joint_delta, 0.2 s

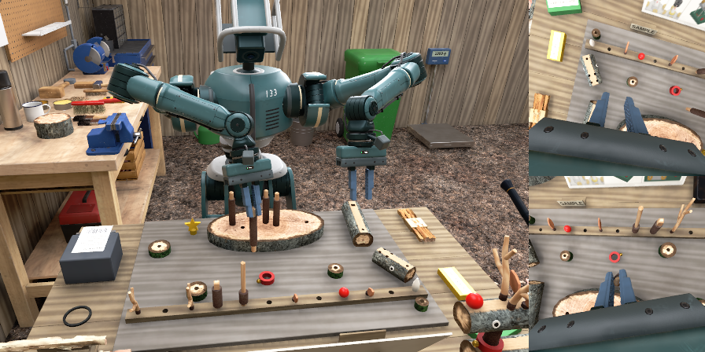R joints 119 21 -114 99 -87 61 -117, 517 -35 1032, 40 11 -91, 26 -97 0, 11. L joints 129 46 -124 104 -81 68 -128, 514 230 1059, 33 0 -94, 0 -100 0, 28. Torso joints 386. Base. Camera 1350 -120 1556, -88 12 -46, 13 99 1

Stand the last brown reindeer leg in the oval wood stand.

R540533501613490509577489 L500500500500500500500500 B500500500
